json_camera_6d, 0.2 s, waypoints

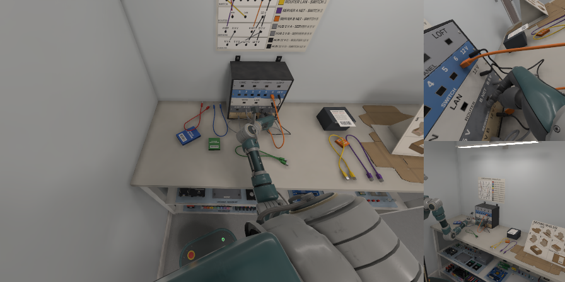R 267 -152 781, 7 -60 80, 100 6 -4, 0, tips 10 62 116, 22 25 112, 6 51 68, -10 42 56, -22 42 51. Base. Camera 633, 0 -58 -82
{"arm": {"position": [0.267, -0.152, 0.781], "rotation": [0.019, -0.799, -0.601, 0.997, 0.056, -0.043], "gripper": 0.000, "thumb": [0.010, 0.062, 0.116], "index": [0.022, 0.025, 0.112], "middle": [0.006, 0.051, 0.068], "ring": [-0.010, 0.042, 0.056], "little": [-0.022, 0.042, 0.051]}, "base": [0.000, 0.000, 0.000]}

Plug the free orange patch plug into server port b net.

{"arm": {"position": [0.267, -0.147, 0.777], "rotation": [0.005, -0.801, -0.599, 0.999, 0.027, -0.028], "gripper": 0.000, "thumb": [0.019, 0.085, 0.101], "index": [0.024, 0.013, 0.101], "middle": [0.006, 0.049, 0.068], "ring": [-0.011, 0.043, 0.056], "little": [-0.021, 0.041, 0.052]}, "base": [0.000, 0.000, 0.000]}
